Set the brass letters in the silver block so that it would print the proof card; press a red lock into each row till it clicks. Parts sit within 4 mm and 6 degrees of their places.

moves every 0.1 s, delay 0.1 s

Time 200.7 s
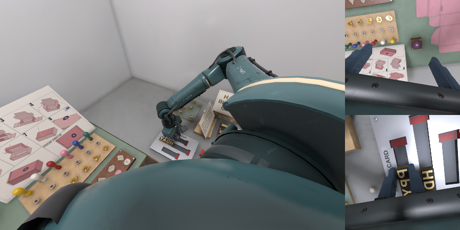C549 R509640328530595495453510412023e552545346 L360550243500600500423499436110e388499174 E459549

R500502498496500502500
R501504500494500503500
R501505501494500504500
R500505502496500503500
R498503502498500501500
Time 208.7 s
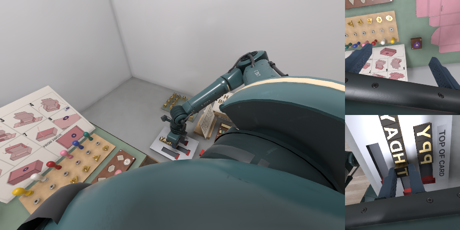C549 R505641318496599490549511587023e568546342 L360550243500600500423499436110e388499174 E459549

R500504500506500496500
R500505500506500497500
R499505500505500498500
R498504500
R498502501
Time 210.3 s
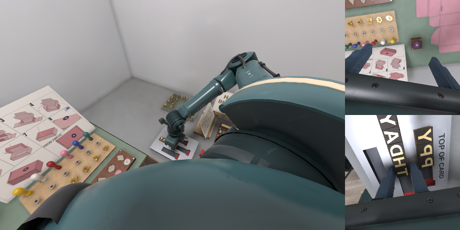C549 R504642318500600499549500587030e562548344 L360550243500600500423499436110e388500173 E459549

R504479518
R507486534501500501500
R510492548501500502500
R511496556501501502500
R512497561501501502500e514491494
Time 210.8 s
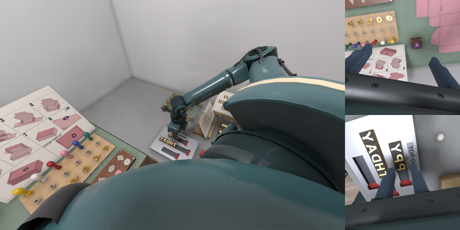C549 R507634334499600500549500587030e572543341 L360550243500600500423499436110e388500174 E459549

R512497562502500502500
R512497562502500503500
R512497561502500503500
R513497562502500502500
R512497562502500502500
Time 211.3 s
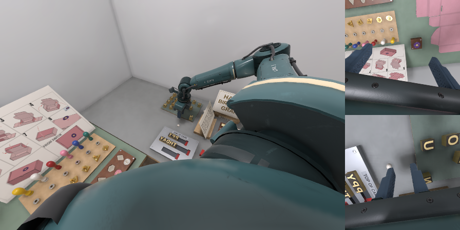C549 R515632370494600503550500587030e576540339 L360549243500600500423499436110e388499174 E459549

R512498561502501502500
R512498562502501502500
R512498562502500502500
R512499559502500502500
R510502550502500502500
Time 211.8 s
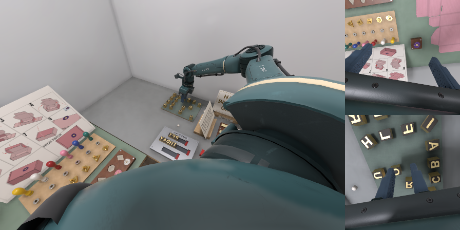C549 R521632398490599505551501586030e569542342 L360550243500600500423499436110e388499174 E459549

R508506541
R505509525501500501500
R503509513
hold
hold
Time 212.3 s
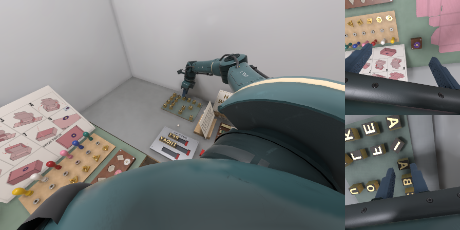C549 R524635414487599507551501586030e555550345 L360550243500600500423499436110e388499173 E459549

hold
R500502500
R500509500
R500517500
R500519501
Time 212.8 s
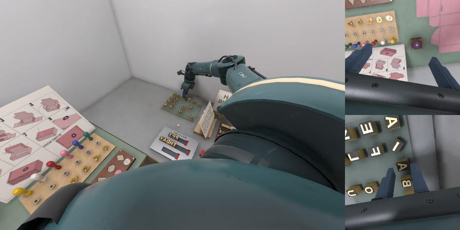C549 R524638414488599507551500586030e553553345 L360550243500600500423499436110e388499174 E459549

R500517501
R500510500
hold
R500501500
hold
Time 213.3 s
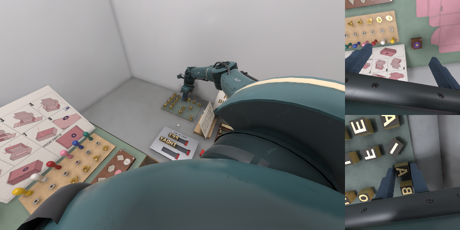C549 R524643414488599507551500586030e549556345 L360550243500600500423499436110e388499174 E459549

R500500500
R500499500500500500470
hold
R500500500
hold
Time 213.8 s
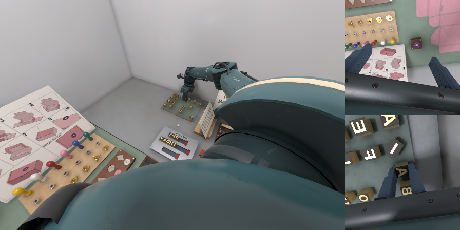C549 R524643414488599507551500586024e549556345 L360550243500600500423499436110e388499174 E459549

hold
hold
R500483500
R500468498
R499469485e532469500
R496481468
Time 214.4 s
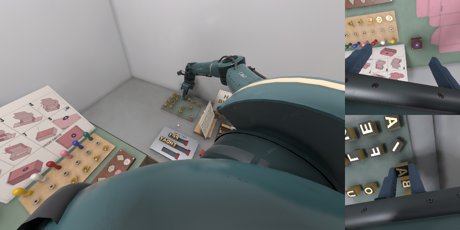C549 R524635413488599507551500586023e554551345 L360550243500600500423499436110e388499173 E459549

R495491453500499500500
R494495443
R492498435
R492498433
R492499433499499500500
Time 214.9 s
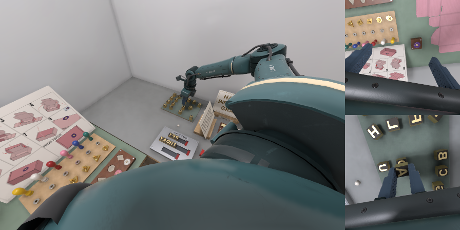C549 R521631386488599508550499587023e575541339 L360550243500600500423499436110e388499174 E459549

R492498433
R492499432
R492499432499499500500
R492500434
R492501436
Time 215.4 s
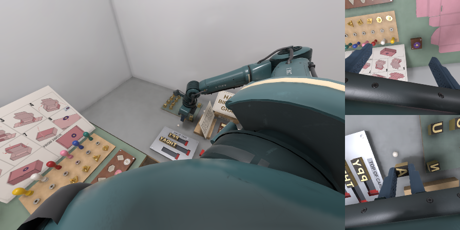C549 R516630351488599507549499587023e587540332 L360550243500600500423499436110e388499174 E459549

R494506443
R495511453e489503508
R496513468
R497512483500499500500
R499509492
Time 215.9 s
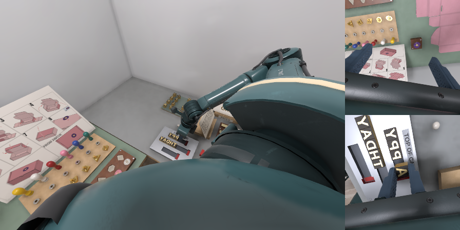C549 R513634327488599507549500587023e585542334 L360550243500600500423499436110e388499174 E459549

R500504498
hold
hold
R498506501494500503500
R496512502490500506500
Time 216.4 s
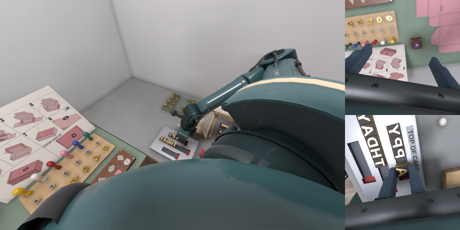C549 R513636325487599506548501588023e583543335 L360550243500600500423499436110e388499174 E459549

R497511502493500505500
R499506501
R500503501500500500500
R501502502501500499500
R501502501503500498500
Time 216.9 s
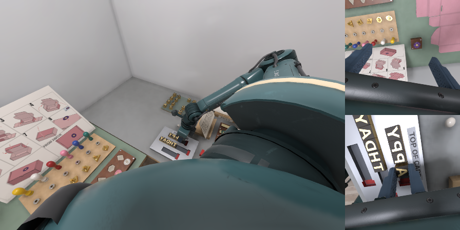C549 R512641326482598498548511587023e583543334 L360550243500600500423499436110e388499174 E459549

R500503500506500497500
R500505500506500496500
R499506500505500497500
R498504501
R498501501
